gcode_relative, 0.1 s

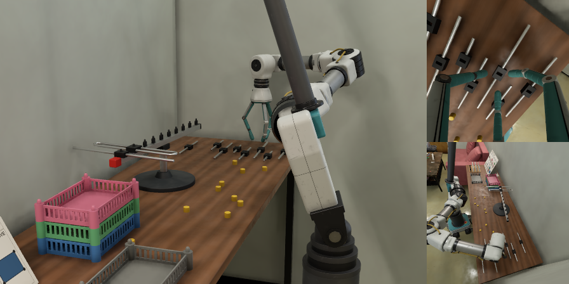R 241 -697 59, 0 1 -100, -99 16 0, 48, tips 0 -31 200, 26 16 199, -26 15 199. Base. Camera 140 1525 597, 13 -96 -24, -99 -13 0

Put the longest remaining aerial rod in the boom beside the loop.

G91 G1 X-0.3 Y-0.2 Z-0.4 A0.0 B0.0 C0.0 S48.3
